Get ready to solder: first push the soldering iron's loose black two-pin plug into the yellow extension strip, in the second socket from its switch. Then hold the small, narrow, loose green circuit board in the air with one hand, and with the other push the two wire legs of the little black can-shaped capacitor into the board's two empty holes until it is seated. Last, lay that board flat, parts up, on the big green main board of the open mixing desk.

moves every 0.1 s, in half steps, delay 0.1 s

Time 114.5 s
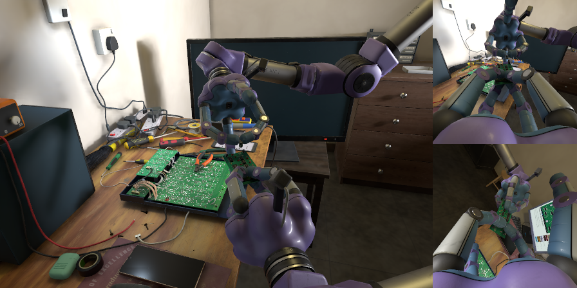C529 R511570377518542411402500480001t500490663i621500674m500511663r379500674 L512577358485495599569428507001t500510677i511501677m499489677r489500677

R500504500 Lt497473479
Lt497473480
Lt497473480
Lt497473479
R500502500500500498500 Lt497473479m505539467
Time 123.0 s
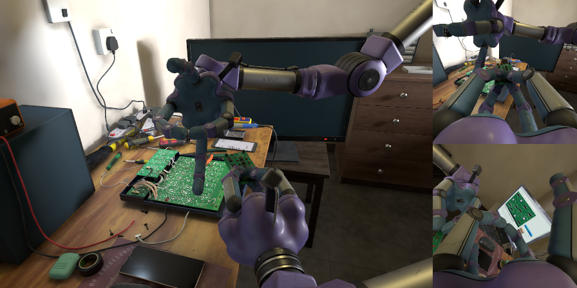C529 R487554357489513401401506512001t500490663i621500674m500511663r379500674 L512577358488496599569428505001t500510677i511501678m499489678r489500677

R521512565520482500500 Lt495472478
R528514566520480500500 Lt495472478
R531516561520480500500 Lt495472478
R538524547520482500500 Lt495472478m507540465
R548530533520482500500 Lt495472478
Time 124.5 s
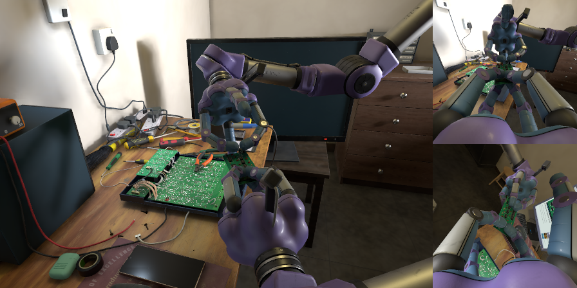C529 R511573378518545413402506483001t500490663i621500674m500511663r379500674 L512577358488496599569428505001t500510677i511501678m499489678r489500677

Lt495472478
Lt495472478
Lt495472478
Lt495472478
R502502500 Lt495472478
Lt495472478
R500502500 Lt495472478
R500502500 Lt495472478
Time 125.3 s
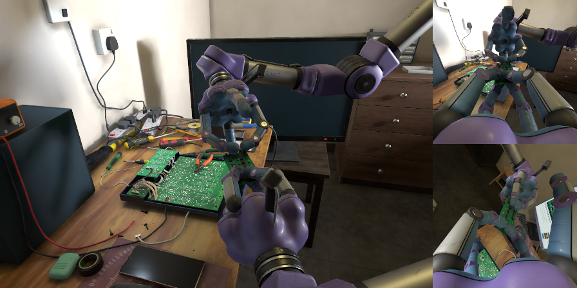C529 R511574378518546413402506483001t500490663i621500674m500511663r379500674 L512577358488496599569428505001t500510677i511501678m499489678r489500677

R500504500 Lt495472478
Lt495472478
Lt495472478
Lt495472478m508540465
Lt495472478
R500500500 Lt495472478
R500496500 Lt495472478
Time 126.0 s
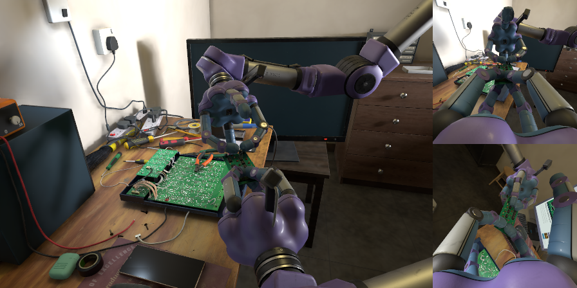C529 R511574378518546413402506483001t500490663i621500674m500511663r379500674 L512577358488496599569428506002t500510677i511501678m499489678r489500677

R502492500 Lt494472478
R509492502 Lt494472478
R520494506 Lt494472478i470483476
R524498509 Lt494472478
R524502507 Lt494472478
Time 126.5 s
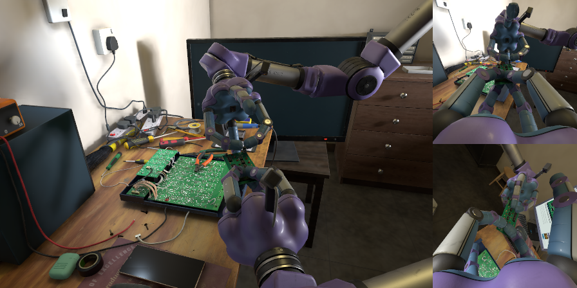C529 R513572378518546413402506483001t500490663i621500674m500511663r379500674 L512577358488496599569428505001t500510677i511501678m499489678r489500677

R515506505 Lt494472478
R504506501 Lt494472478
R500506500 Lt494472478
R500506500500498500500 Lt494472478
Lt494472478
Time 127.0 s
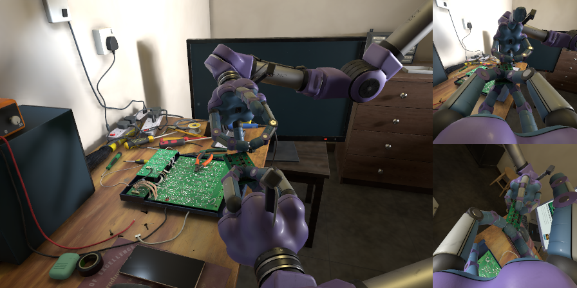C529 R516574379518546413402506483001t500490663i621500674m500511663r379500674 L512577358488496599569428505002t500510677i511501678m499489678r489500677

R500502500 Lt494472478
Lt494472478
Lt494472478
Lt494472478i470482476
R500494500 Lt494472478
R498486498 Lt494472478
R487488497t500503497i501500499m498496497r499500499 Lt494472478
R478496494i502500499r498500499 Lt494472478
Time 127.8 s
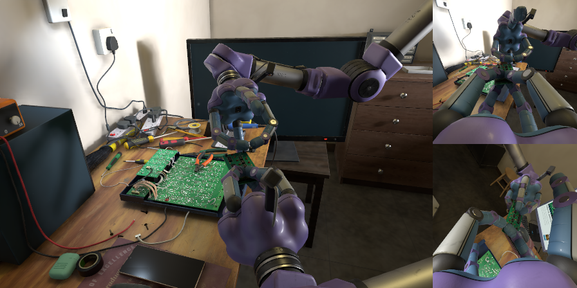C529 R516573379518546413402506483001t500490663i621500674m500511663r379500674 L512577358488496599569428505002t500510677i511501678m499489678r489500677

R476502493 Lt494472478
R478504494m499495497 Lt494472478m508540464
R487504497 Lt494472478
R496506499 Lt494472478
R500504500i499500500r501500500 Lt494472478
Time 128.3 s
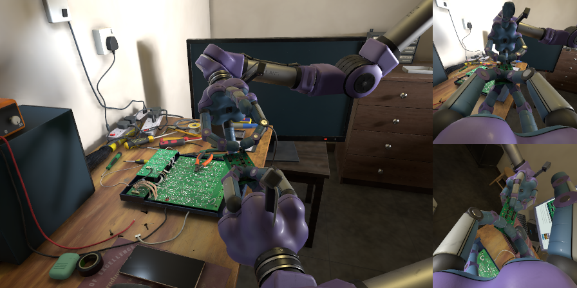C529 R511573378519546413402506482001t500491663i623500673m500511663r377500673 L512577358488496599569428505002t500510677i511501678m499489677r489500677

R500504500m499494496r501500501 Lt494472478
R500504500i499500501r501500501 Lt494472478
Lt494472478
Lt494472478
Lt494472478
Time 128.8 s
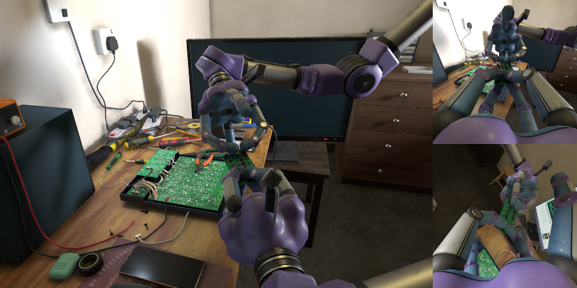C529 R511574378518546413402506483001t500491662i623500674m500511663r378500674 L512577358488496599569428505002t500510677i511501678m499489677r489500677

R500502500 Lt494472478
Lt494472478r531515477
Lt494472478
R500498500 Lt494472478
R500496500 Lt494472478
R500496498 Lt494472478
